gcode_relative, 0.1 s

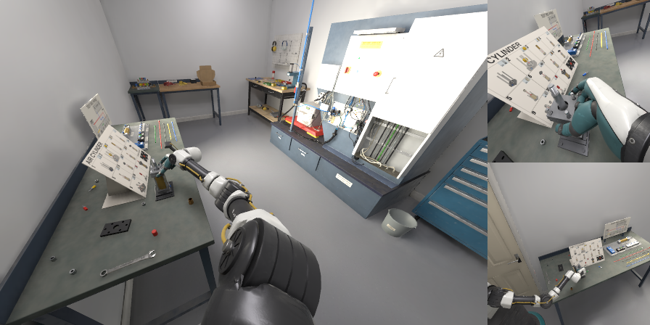R 596 -599 1002, 61 49 -62, 62 -79 -1, 46, tips 15 5 125, 15 88 126, 6 44 74, -10 41 64, -21 39 59. Base. Head -74 35. Camera 22 -91 1510, 21 -79 -58, -96 -27 1

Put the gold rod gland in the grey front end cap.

G91 G1 X-1.4 Y-0.9 Z0.8 A0.0 B0.0 C0.0 S45.7
M100 (ring) 0.1 -0.1 1.3
